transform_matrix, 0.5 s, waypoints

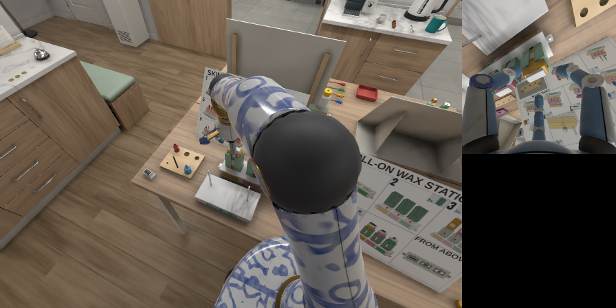R 404 352 184, 17 -1 -98, 85 50 14, 66, tips 0 -41 147, 35 20 147, -36 21 146. Base. Camera 6 181 731, 53 24 -81, 41 -91 0
matrix: -0.490 0.855 0.173 0.404 0.867 0.498 -0.009 0.352 -0.094 0.145 -0.985 0.184; gripper: 0.066; thumb: 0.000 -0.041 0.147; index: 0.035 0.020 0.147; middle: -0.036 0.021 0.146
base: 0.000 0.000 0.000

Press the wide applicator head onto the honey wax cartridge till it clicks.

matrix: -0.491 0.858 0.147 0.371 0.867 0.498 -0.008 0.242 -0.080 0.124 -0.989 0.216; index: 0.035 0.021 0.147; middle: -0.036 0.021 0.147
